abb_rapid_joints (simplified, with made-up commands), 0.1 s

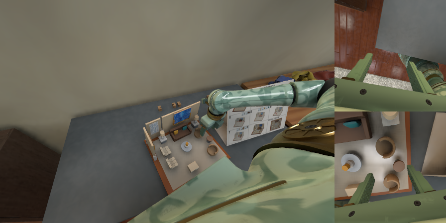R joints 33 83 -60 125 90 -83 65, 292 -386 128, -1 -2 -100, 5 -100 1, 67. L joints 51 70 -34 130 145 -143 97, 336 330 320, 0 1 -100, -21 -98 -1, 70. Torso joints 417. Base. Head -30 49. Camera 109 -39 651, 57 -33 -75, -50 -86 0
T_ROB_R: MoveAbsJ [32.9,83.5,-60.2,125.0,89.7,-82.6,65.5], v10, fine, tool0;
T_ROB_R: g_MoveTo 67.0;
T_ROB_L: MoveAbsJ [50.8,69.6,-34.0,130.2,144.5,-142.8,97.5], v10, fine, tool0;
T_ROB_L: g_MoveTo 70.2;
Set_torso [416.8];
Set_base [0.0,0.0,0.0];
Set_head [-30.2,48.7];

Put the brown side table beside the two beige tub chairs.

T_ROB_R: MoveAbsJ [39.7,78.8,-57.1,127.1,98.9,-96.2,69.1], v300, fine, tool0;
T_ROB_R: g_MoveTo 70.1;
Set_base [0.0,-0.1,0.0];
